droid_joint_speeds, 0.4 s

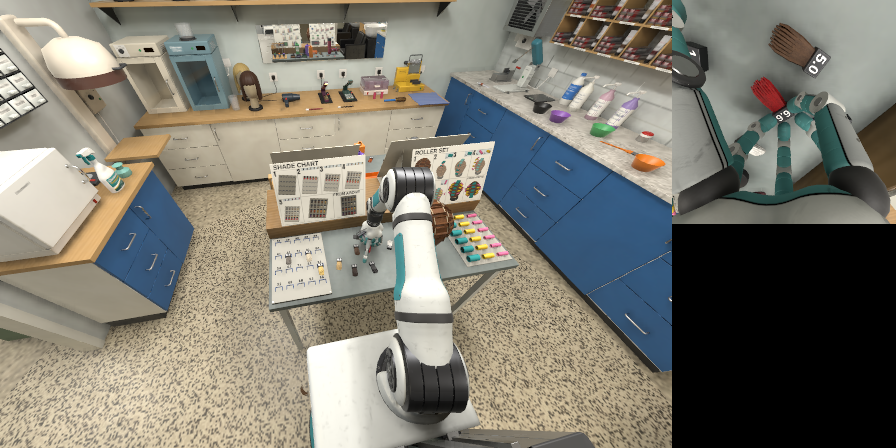R joints 11 58 85 0 36 17, 641 -115 23, 0 0 -100, 88 -47 0, 93, tips 0 -119 127, 17 -4 145, 13 18 147, -13 18 147, -18 -3 145. Torso joints 762. Base. Head -11 48. Camera 21 171 906, 65 -13 -75, -19 -98 0

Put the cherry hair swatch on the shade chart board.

[-0.18, -0.32, 0.39, 0.00, -0.06, 0.03, 0.41, 0.000, 0.000, 0.000, 0.000, 0.000, 0.000, 0.000, 0.000, 0.000, 0.000, 0.000, 0.000, 0.000, 0.000, 0.000, 0.000, 0.000, 0.000, 0.000, 0.00, 0.00]
